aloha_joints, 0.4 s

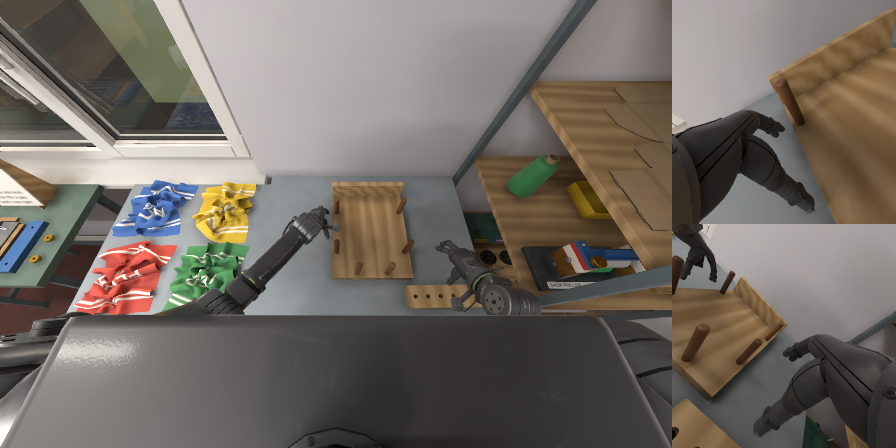R joints -42 14 19 130 37 -44 -19, 310 -301 160, 20 2 -98, 97 13 20, 81, tips 13 -11 103, 20 88 105, 6 89 105, -8 34 55, -18 33 50. L joints 12 10 -40 80 -3 -48 55, 494 34 49, 2 -26 -97, -100 -8 0, 81, tips 13 11 103, 20 -89 104, 5 -90 105, -8 -33 56, -18 -33 50. Torso joints 850. Base. Head 0 62. Camera 116 -1 761, 47 0 -88, 0 -100 0
[0.214, 0.181, -0.696, 1.404, -0.061, -0.836, 0.956, 1.00, 0.013, 0.011, 0.103, 0.020, -0.089, 0.104, 0.005, -0.090, 0.105, -0.008, -0.033, 0.056, -0.018, -0.033, 0.050, -0.741, 0.243, 0.336, 2.277, 0.638, -0.768, -0.324, 1.00, 0.013, -0.011, 0.103, 0.020, 0.088, 0.105, 0.006, 0.089, 0.105, -0.008, 0.034, 0.055, -0.018, 0.033, 0.050, 0.850, 0.000, 0.000, 0.000, 0.001, 1.081]

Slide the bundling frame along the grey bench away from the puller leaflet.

[0.216, 0.146, -0.693, 1.268, -0.095, -0.722, 0.973, 1.00, 0.013, 0.010, 0.103, 0.019, -0.089, 0.104, 0.006, -0.090, 0.105, -0.008, -0.033, 0.056, -0.018, -0.033, 0.050, -0.741, 0.243, 0.336, 2.276, 0.638, -0.768, -0.324, 1.00, 0.013, -0.011, 0.103, 0.020, 0.089, 0.105, 0.006, 0.089, 0.106, -0.008, 0.034, 0.055, -0.018, 0.033, 0.050, 0.850, 0.000, 0.000, 0.000, 0.001, 1.081]
